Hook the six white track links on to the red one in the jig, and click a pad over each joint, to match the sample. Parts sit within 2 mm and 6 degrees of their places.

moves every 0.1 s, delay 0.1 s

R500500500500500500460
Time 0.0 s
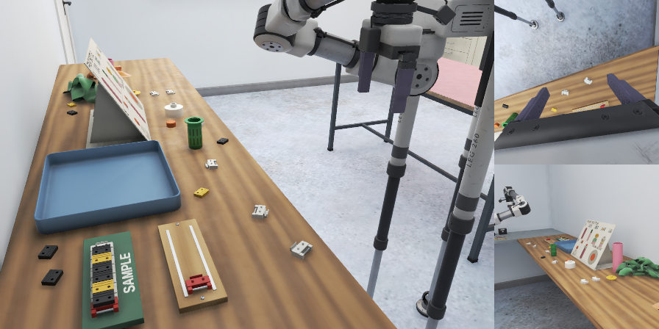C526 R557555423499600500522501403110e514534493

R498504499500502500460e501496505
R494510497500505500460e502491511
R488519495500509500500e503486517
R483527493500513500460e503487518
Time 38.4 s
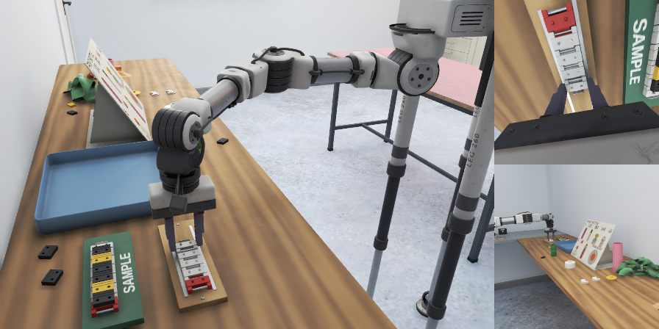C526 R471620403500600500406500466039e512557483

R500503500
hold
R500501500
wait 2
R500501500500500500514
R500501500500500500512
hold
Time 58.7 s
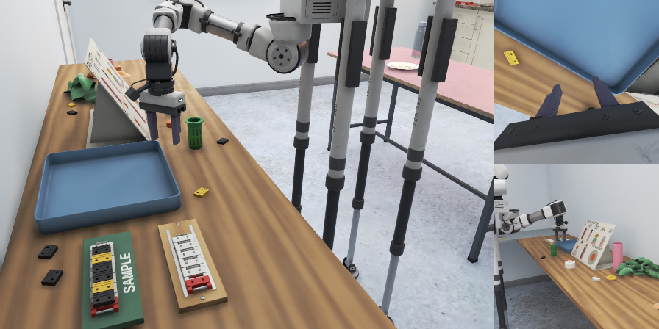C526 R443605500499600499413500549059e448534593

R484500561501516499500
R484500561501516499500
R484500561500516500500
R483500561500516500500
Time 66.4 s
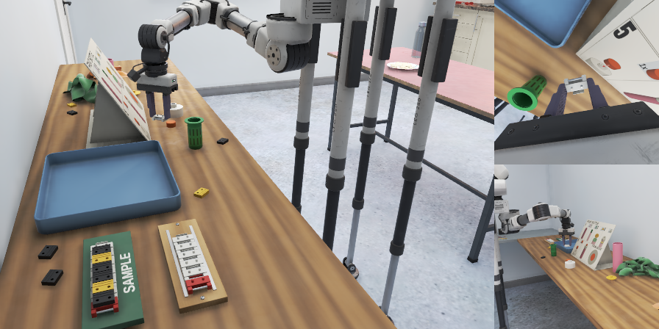C526 R434605532500600500405499530039e463535617

R517500437499490499500
R517500437499490499500
R517500437500490500500
R516499437500490501500
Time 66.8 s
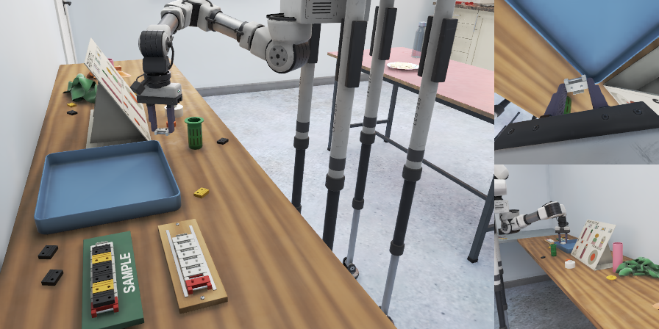C526 R442605504500600501401500516039e448535594

R516500438499490500500
R517500438499490500500
R517500437499490500500
R517500437500490500500
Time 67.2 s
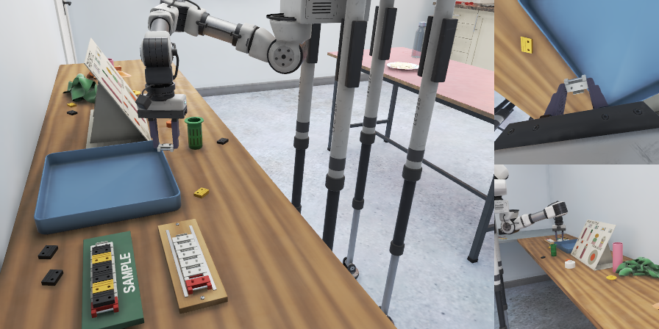C526 R449605477500600500400500501039e441536567

R516501438500490500500
R516500438499490501500
R516500437499490501500
R516501437499490500500
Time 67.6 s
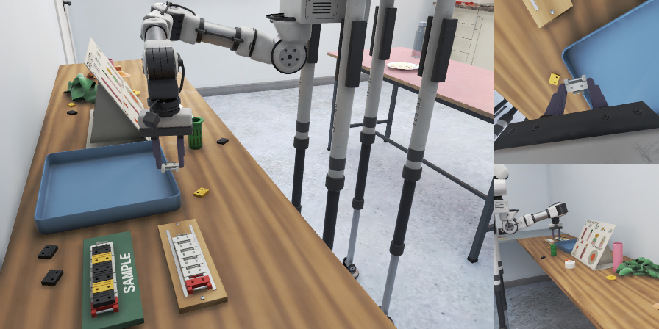C526 R457605450500600501401500485039e442539539

R516502438499490500500
R515505442499490501500
R513509449499491501500
R509513461499493500500
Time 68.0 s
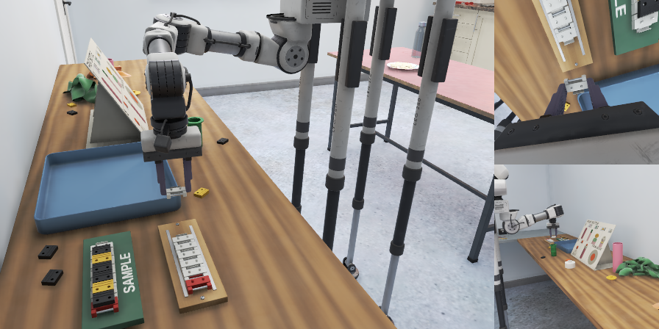C526 R464607425500600500404500471039e450543514

R505517475499496500500
R502517487500498501500
R500514495500499501500
R499508499
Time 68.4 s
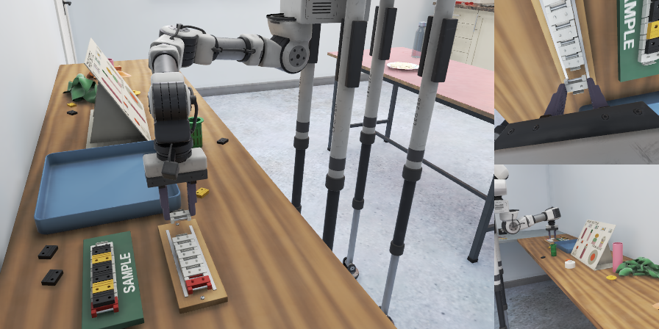C526 R466613418500600500406500467039e454548507

R499505501
hold
hold
R500501500
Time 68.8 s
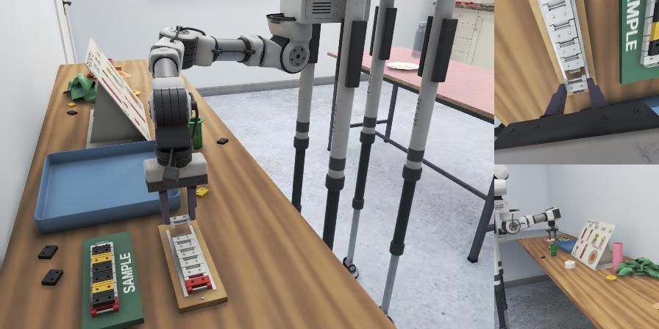C526 R466615418500600500406500467039e454549507

hold
hold
hold
R500503498
R500507496500499500500
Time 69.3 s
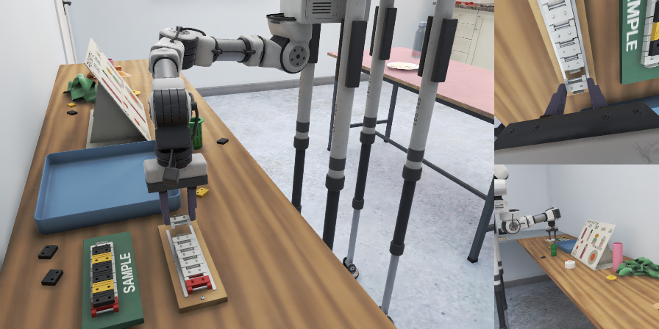C526 R466615418500600500406500467039e454549507

R501509495
R501508496
R501507497
R501506498
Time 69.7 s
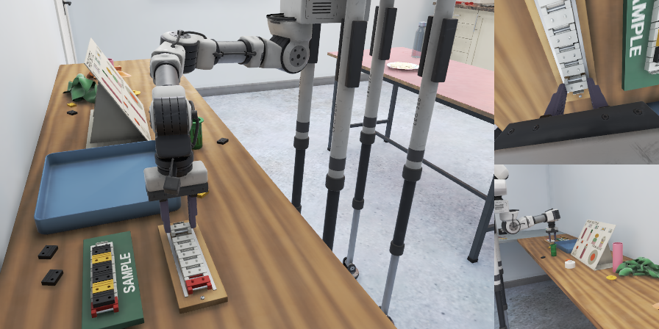C526 R466619416500600500406500466039e455551505

R501506498
R500506499
hold
R500501500
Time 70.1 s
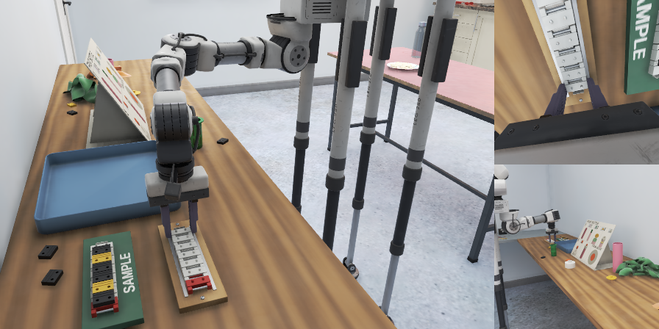C526 R467621415500600500406500466039e455552505

hold
hold
R500501500500500500514
R499501500500500500512
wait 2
R500500500
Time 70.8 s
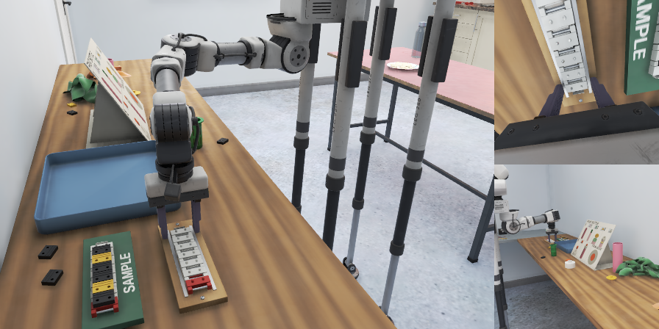C526 R466621415500600500406500466053e455552505

hold
hold
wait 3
R500492500
R500483502
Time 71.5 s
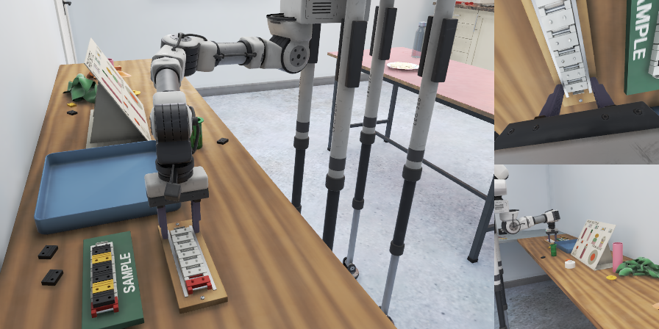C526 R466621415500600500406500466051e455552505

R499476511
R498473522
R496477538
R494483550
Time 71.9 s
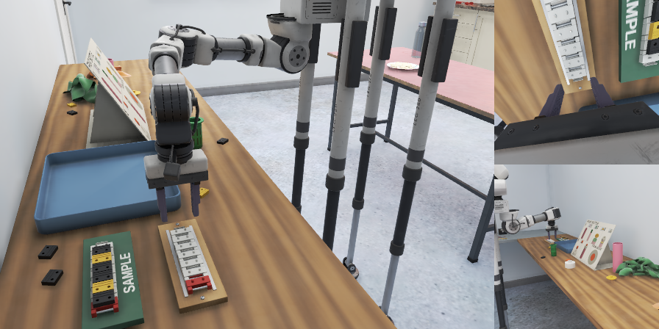C526 R466610422499600500406499466051e450545514

R493490557
R494494558500500499500
R494498559
R494498559
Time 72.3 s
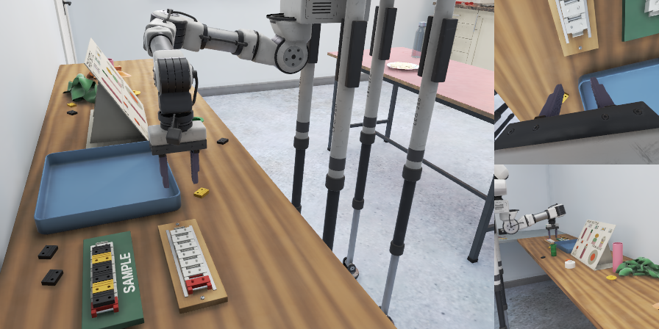C526 R463606446499600499406499466051e442539538

R494499559e492497557
R494499557e496499556
R495499551
R496499544
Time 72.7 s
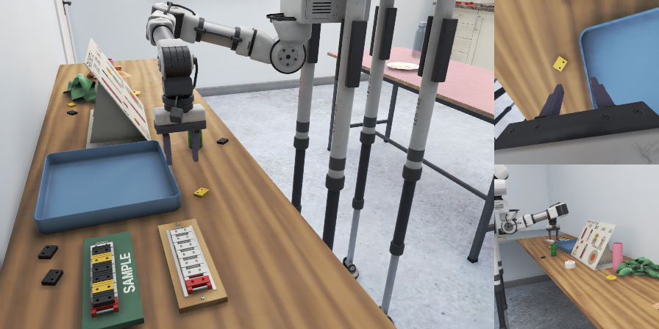C526 R460606471499600499406499466051e440538562

R497499533
R497500523
R498500512
hold
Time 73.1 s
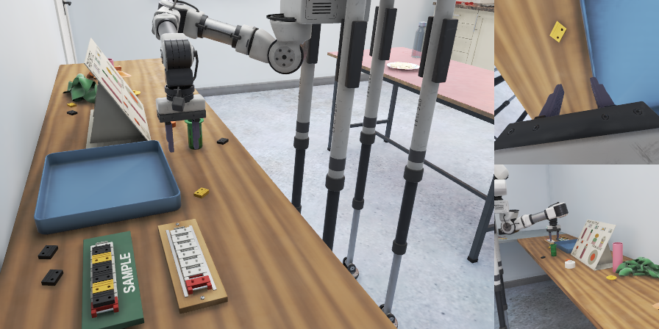C526 R458606484500600500406500466051e441537573

hold
R500500500
hold
B499503500
B498507500
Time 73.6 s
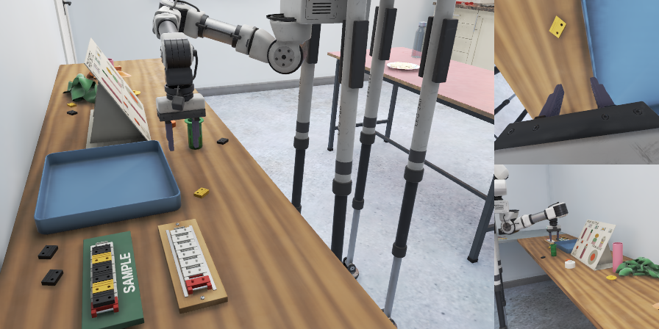C526 R459606484500600500406500466051e441537573

B497512500
B496517500
B495522500
B494527500
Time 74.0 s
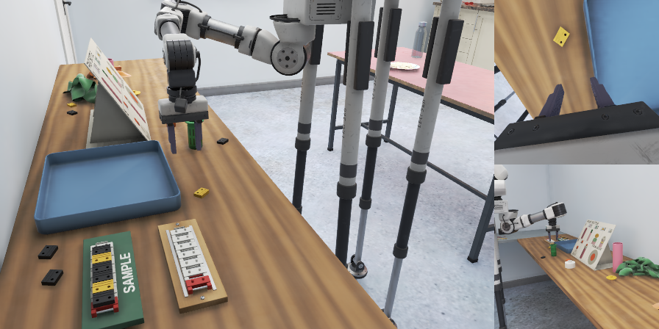C526 R462606478500600500406500466051e445537566

B493531500
B492534500
B492536500
B491538500
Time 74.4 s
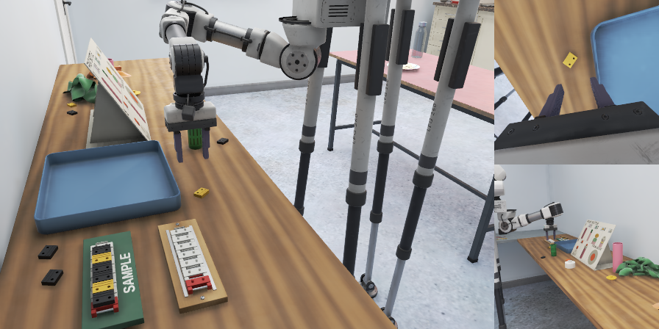C526 R468606464500600500406500466051e451537553

B490541500
B490542500
B490543500
B490543500
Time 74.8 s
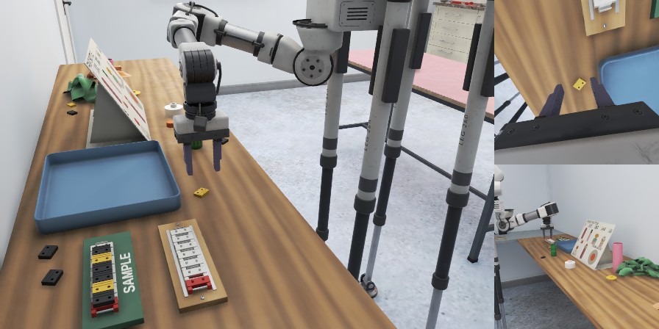C526 R476606448500600500406500466051e459537536

B490543500
B491541500
B491540500
B491537500
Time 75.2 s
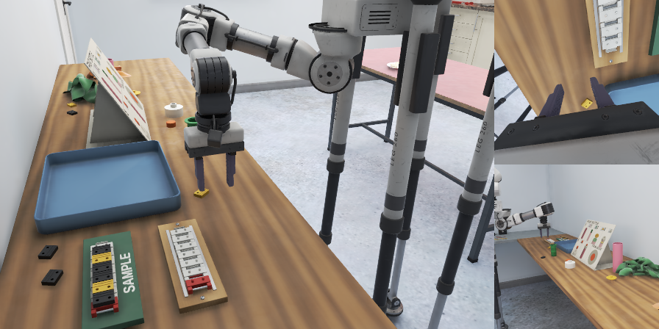C526 R484606431500600500406500466051e467537519

B492535500
B493531501
B494528500
B494523500
